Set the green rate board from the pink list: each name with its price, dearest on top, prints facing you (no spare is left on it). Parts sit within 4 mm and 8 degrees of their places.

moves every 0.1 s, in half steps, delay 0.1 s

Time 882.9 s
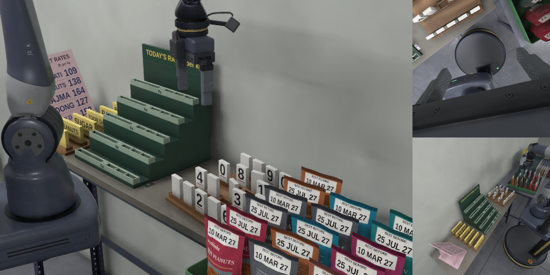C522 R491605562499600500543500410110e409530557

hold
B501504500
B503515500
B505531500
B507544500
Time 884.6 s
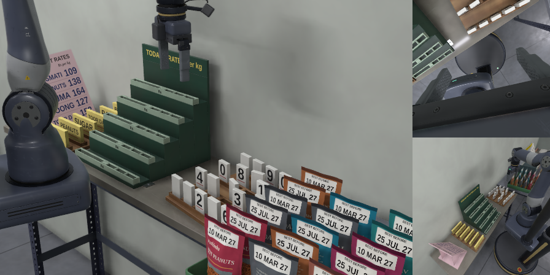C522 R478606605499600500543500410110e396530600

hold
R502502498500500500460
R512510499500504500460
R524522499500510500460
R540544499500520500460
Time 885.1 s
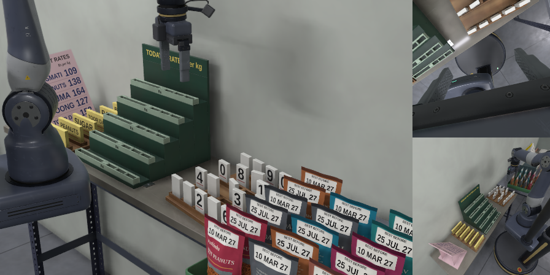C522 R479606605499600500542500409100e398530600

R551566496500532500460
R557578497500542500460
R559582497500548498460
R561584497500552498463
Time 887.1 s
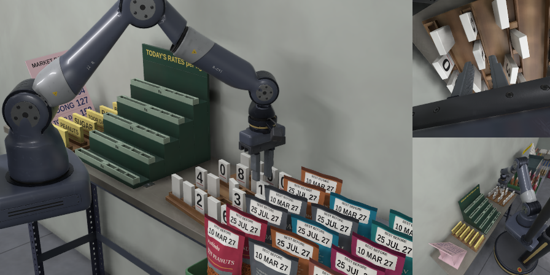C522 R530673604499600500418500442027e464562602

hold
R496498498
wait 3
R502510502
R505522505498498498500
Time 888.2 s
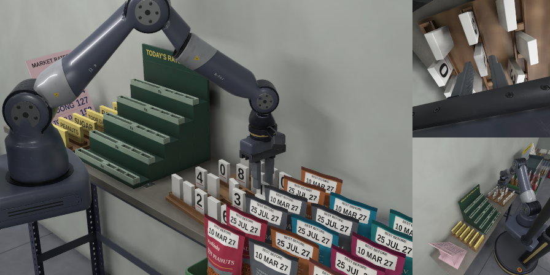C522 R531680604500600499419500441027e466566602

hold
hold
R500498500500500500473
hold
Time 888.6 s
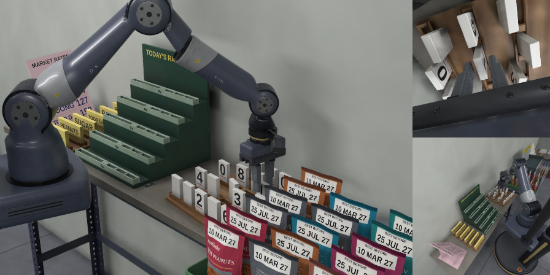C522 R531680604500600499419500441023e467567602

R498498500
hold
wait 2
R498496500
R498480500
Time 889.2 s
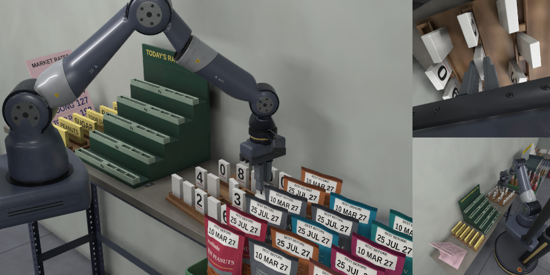C522 R531680604500600499419500441011e467567602

R498460500
R498434500
R496418501
R489420505
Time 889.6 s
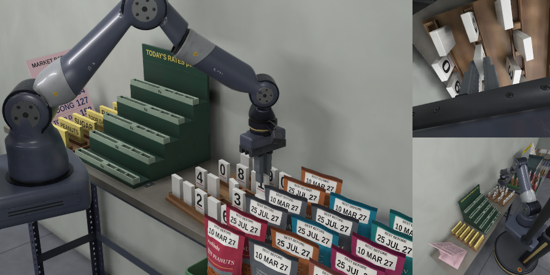C522 R531670604500600499419500441011e461560602

R476438511
R451454524
R427466539
R412476546
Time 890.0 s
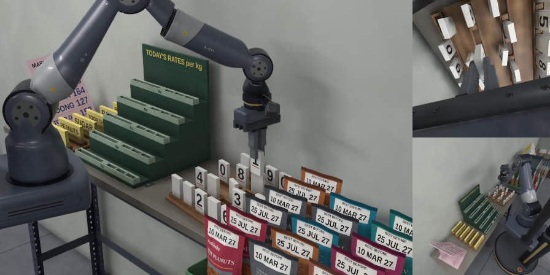C522 R524658608501600499419500442011e451550604

R403480549
R401486548502498502500
R401492550502496502500
R401498548502496500500
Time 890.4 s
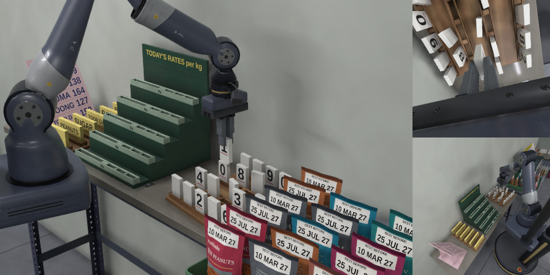C522 R503654618500600500419500441011e437541608

R402502546500496500500
R402508546500496502500
R404514547500496502500
R402520546502496500500
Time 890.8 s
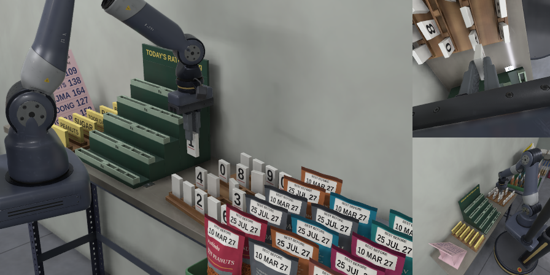C522 R485655627501600499421500438011e427537610

R406522547502496500500
R405522549502494502500
R407520553
R407520555500496502500
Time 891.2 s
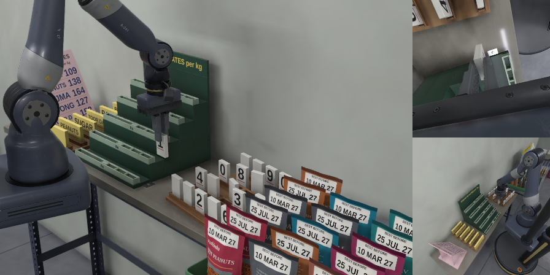C522 R461660639500600500424500435011e416534614

R409520555500496500500
R409522555502496500500
R408524557
R415530554502498502500
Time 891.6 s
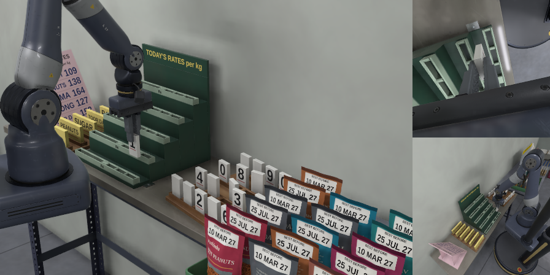C522 R441665651501600499425500433011e411534620

R423536549
R445538534
R472532519
R489520509
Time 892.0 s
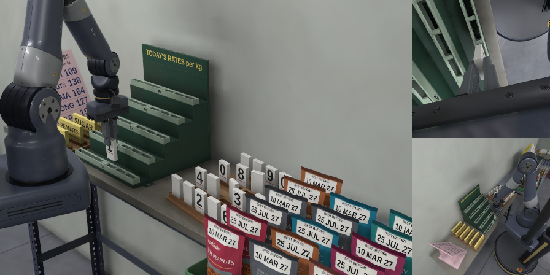C522 R427672659501600499426500433011e410537630

hold
hold
hold
hold
hold
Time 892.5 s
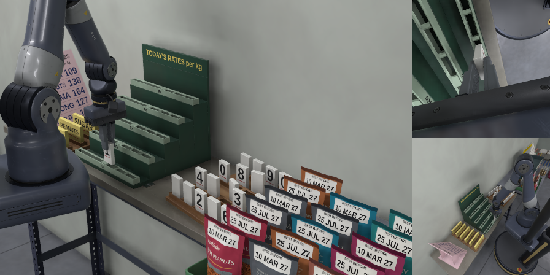C522 R426674660500600500426500433011e411537631

R504500499
hold
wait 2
R500500498
R502504496
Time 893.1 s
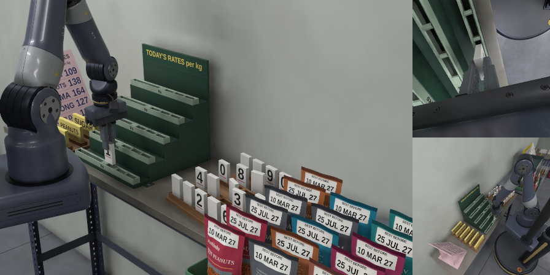C522 R427674660500600500426500433011e411537631

R504508497
R504510497
R502510498
R500512498
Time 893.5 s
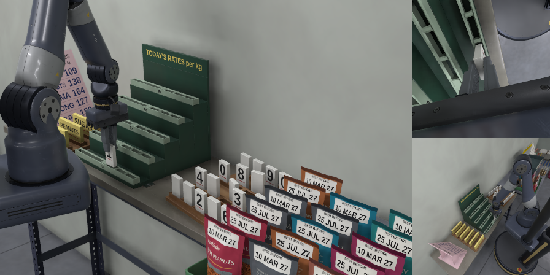C522 R427676660500600500426500433011e413539633

R500512498
R500512498
R500510498
R500510498
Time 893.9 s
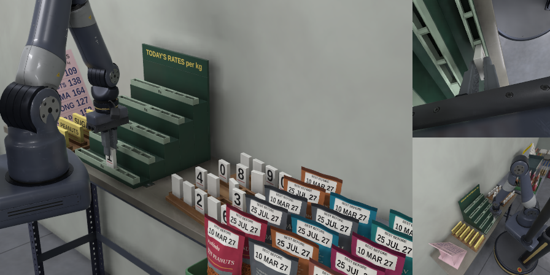C522 R427679660500600500426500433011e414540636

R500510498
R500506498
R500502498
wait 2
R500502498500500502516
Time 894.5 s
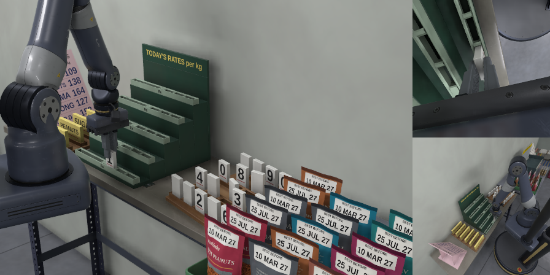C522 R427680660500600500426500433011e415541638

hold
hold
R500498500
R500494498
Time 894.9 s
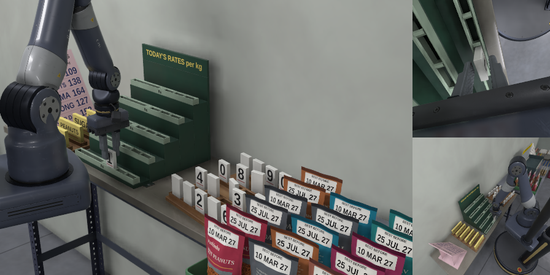C522 R427681660499600499426499433027e415541638

R502478498
R509466491
R529460473
R553464458
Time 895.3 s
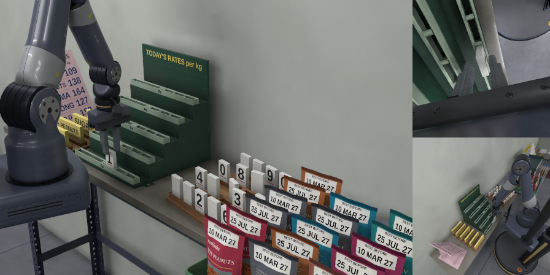C522 R429676658499600499426499433027e414539634

R579472449
R593484449500502498500
R604492454500506498500
R607498465498506500500
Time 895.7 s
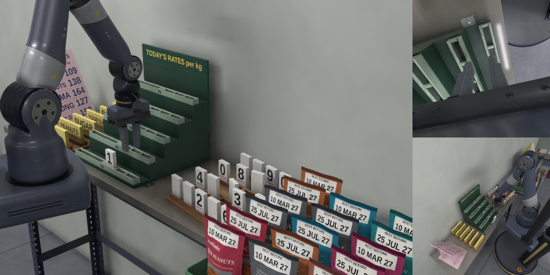C522 R446670648499600500425500434027e417536623

R608502473498506500500
R612504477500508498500
R611506481500508498500
R611506483498506500500
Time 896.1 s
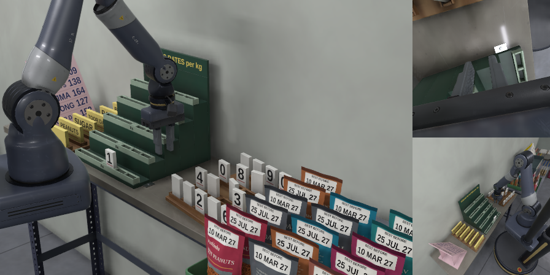C522 R470671643499600501421500438027e429540621

R611506483498506500500
R611504481500506498500
R605504479
R595504479
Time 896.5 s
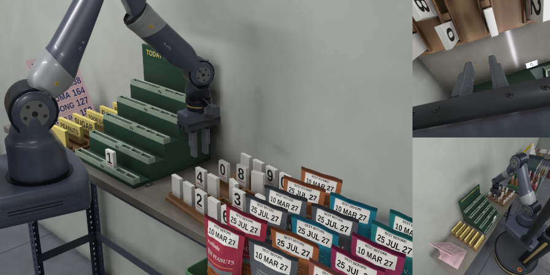C522 R494672640499600500419499441027e443547620

R573506483
R544506489
R519502494
hold
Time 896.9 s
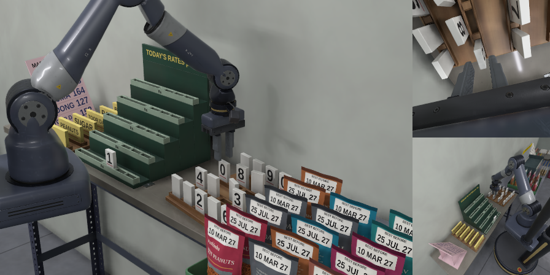C522 R508674637499600500419499441027e452554619

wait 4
R498498500
hold
hold
R496510498
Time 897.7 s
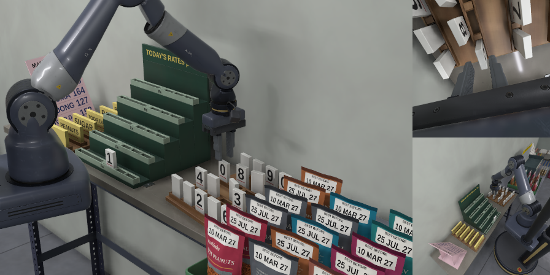C522 R508673637499600500419500441027e452554619

R497522496
R499528496
R498526498
R498518500
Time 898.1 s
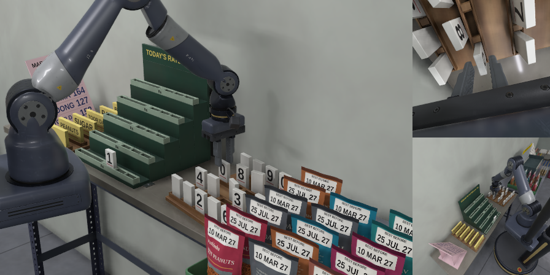C522 R507679637499600500419500441027e455556619

R498512500
hold
hold
R500498498500500498473
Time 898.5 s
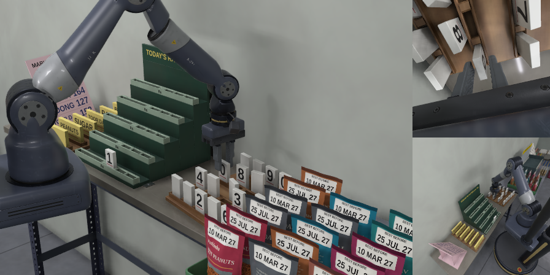C522 R507681637499600500419500441027e456557620

hold
hold
hold
R498496500
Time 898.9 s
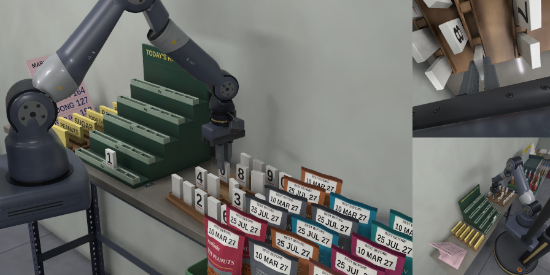C522 R508680637500600500419500441011e455557620

R498480500
R498458500
R498432500
R496412500
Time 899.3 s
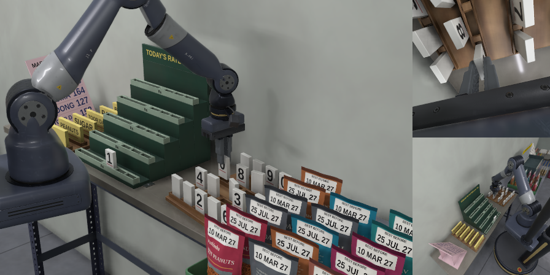C522 R507674637500600500419500441011e453555619

R488416499
R474434501
R441454505500500502500
R410468507500498502500
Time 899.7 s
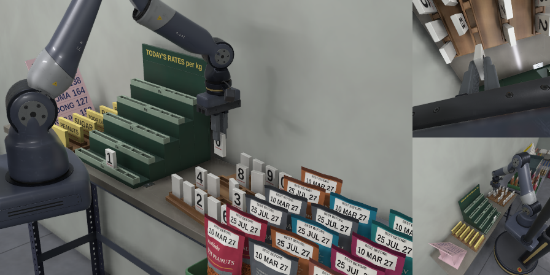C522 R501657637500600500419500441011e440544616

R392484507500496500500
R386498506500496500500
R390510509500494502500
R390518513500494502500
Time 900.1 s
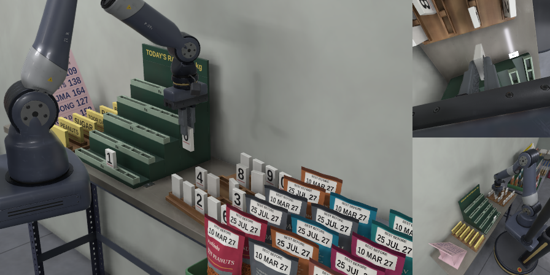C522 R480656639500600500421500439011e428538614

R393522519500494502500
R394524525500492502500
R393526531502492502500
R397528536502494502500
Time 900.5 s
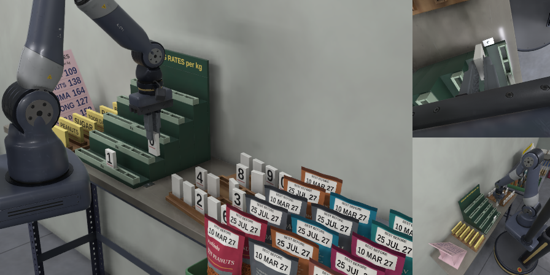C522 R457661643500600499424499435011e417534615

R405536535
R413544534500498500500
R441544523502498500500
R470538512
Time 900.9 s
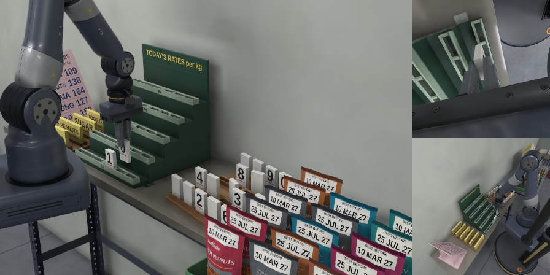C522 R437669650500600499426499433011e413535621

R489524505
hold
hold
hold
hold
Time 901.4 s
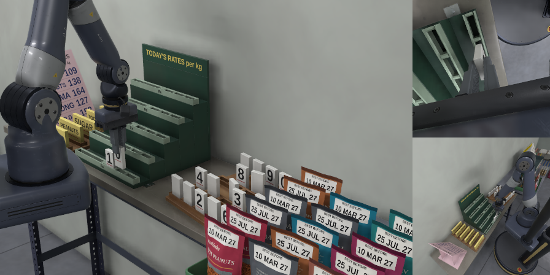C522 R435673651499600500426500433011e415537626

hold
R504500499
hold
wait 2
R500502500
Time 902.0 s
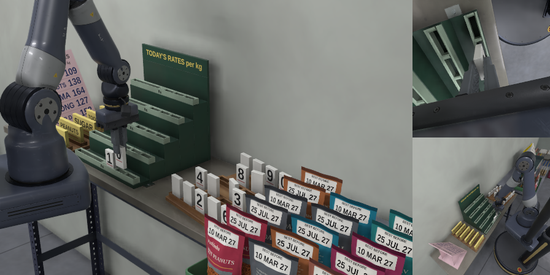C522 R436674651500600500426500433011e415537626

R498506500
R498508498
R498510498500498502500
R498510498
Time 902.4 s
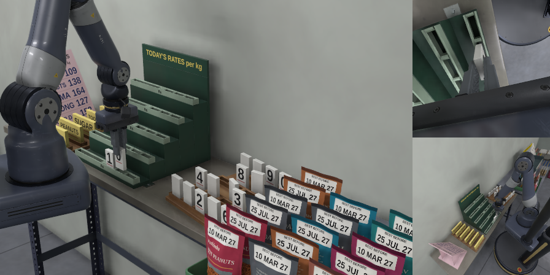C522 R435675651499600500426500433011e416537627

R500510498
R500510498
R500510500
R500510500
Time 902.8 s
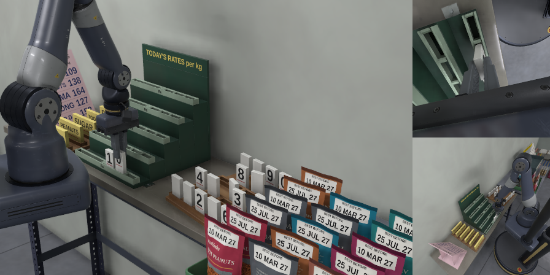C522 R435678651499600500427499432011e419539630

R500510498
R500510498
R498510498
R500508500
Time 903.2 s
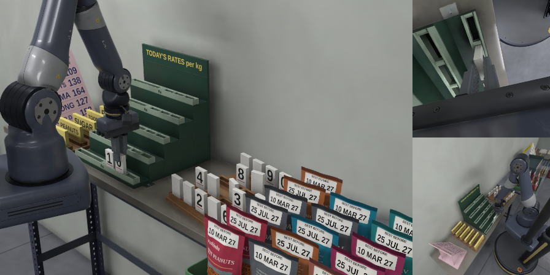C522 R435680651499600500427499432011e420540632

hold
hold
R500500498500500498516
hold
hold
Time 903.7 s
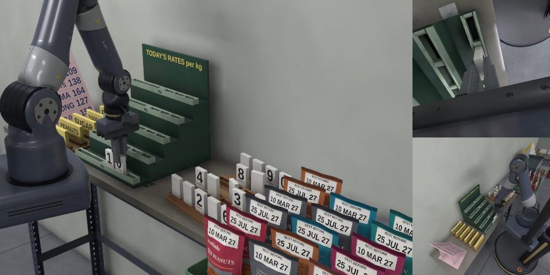C522 R435680651499600499426499432013e421541633

hold
R500496498
R500484498
R505468495
